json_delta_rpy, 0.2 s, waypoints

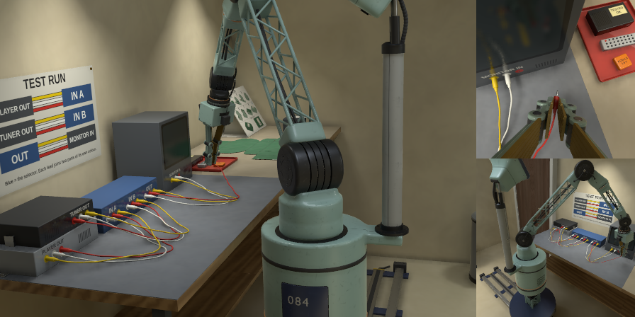R -624 -535 898, -13 -24 -96, -89 45 1, 10. Base. Camera 1545 311 1434, -92 -31 -23, -31 95 -5

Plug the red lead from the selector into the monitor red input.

{"arm": {"position": {"x": 16.8, "y": -14.4, "z": -1.7}, "rotation": {"roll": -0.3, "pitch": -0.7, "yaw": 8.9}, "grip": 0.00}, "base": {"forward": 0.0, "left": -0.1, "turn_left": 0.0}}
